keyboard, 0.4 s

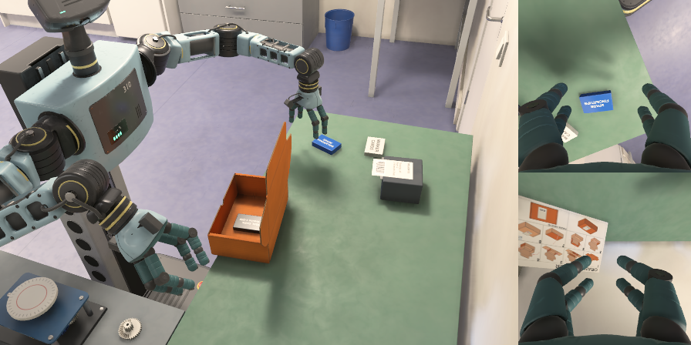R -159 612 460, 66 71 -25, 36 0 93, 34, tips 19 -25 131, 19 25 131, -19 25 131, -19 -25 131. L 98 856 1210, -2 100 -1, -60 0 80, 101, tips 19 59 131, 19 -58 131, -19 -58 131, -19 58 131. Base. Camera 1770, -4 65 75, 100 7 0

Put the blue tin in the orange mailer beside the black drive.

R> d1 x1 L> d38 f9 w8 q5
